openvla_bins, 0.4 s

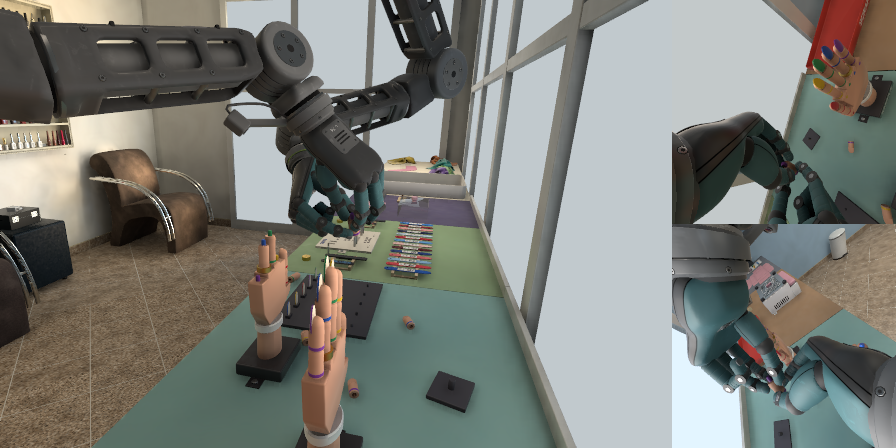R 20 4 576, 77 59 -24, -61 59 -53, 2, tips 16 35 124, 16 59 125, 7 45 62, -10 43 56. L 23 -11 556, 12 70 71, -79 -37 50, 10, tips 15 -34 125, 24 -59 126, 6 -58 126, -10 -40 66. Camera 425, 2 -96 -28

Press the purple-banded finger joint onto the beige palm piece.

127 127 128 128 128 128 10 127 117 131 127 139 131 128 128 128 128 128 128 128 128 128 128 128 128 0 129 121 126 127 131 128 128 128 127 128 128 125
